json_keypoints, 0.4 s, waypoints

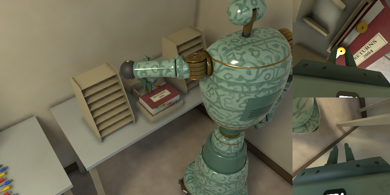R 134 -281 592, 52 1 -85, 85 1 52, 22. L 401 360 915, -1 0 -100, -76 -64 0, 24. Base. Camera -808 738 2041, 70 -21 -69, -34 -94 -6
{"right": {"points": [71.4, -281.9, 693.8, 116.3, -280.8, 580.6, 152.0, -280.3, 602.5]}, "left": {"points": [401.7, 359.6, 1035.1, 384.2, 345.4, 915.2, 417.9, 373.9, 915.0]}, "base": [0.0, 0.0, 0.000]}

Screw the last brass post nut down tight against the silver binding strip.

{"right": {"points": [71.2, -281.9, 693.8, 116.1, -280.7, 580.6, 151.8, -280.3, 602.4]}, "left": {"points": [401.7, 360.0, 1035.7, 381.8, 363.9, 915.8, 420.6, 355.6, 915.7]}}
